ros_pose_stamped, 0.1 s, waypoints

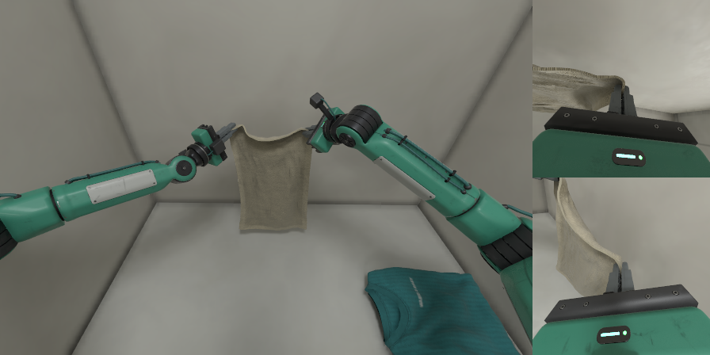R 767 -125 1347, 81 35 -47, 59 -52 62, 3. L 796 105 1349, 78 -59 20, -3 29 96, 3. Base. Head 0 38. Camera 144 0 1664, 79 0 -62, 0 -100 0
right_pose: {position: {x: 0.7674, y: -0.1254, z: 1.3473}, orientation: {x: 0.711, y: 0.479, z: 0.506, w: 0.093}}
right_gripper: {position: 0.0030}
left_pose: {position: {x: 0.7956, y: 0.1048, z: 1.3488}, orientation: {x: 0.533, y: 0.337, z: 0.270, w: 0.727}}
left_gripper: {position: 0.0028}
base: {forward: 0.0000, left: 0.0000, turn_left: 0.000}
head: {pan: -0.001, tilt: 0.659}

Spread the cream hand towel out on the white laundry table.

right_pose: {position: {x: 0.7674, y: -0.1263, z: 1.3472}, orientation: {x: 0.711, y: 0.479, z: 0.506, w: 0.092}}
right_gripper: {position: 0.0000}
left_pose: {position: {x: 0.7955, y: 0.1046, z: 1.3488}, orientation: {x: 0.533, y: 0.337, z: 0.269, w: 0.728}}
left_gripper: {position: 0.0000}
base: {forward: -0.0002, left: 0.0000, turn_left: 0.000}
head: {pan: -0.001, tilt: 0.661}
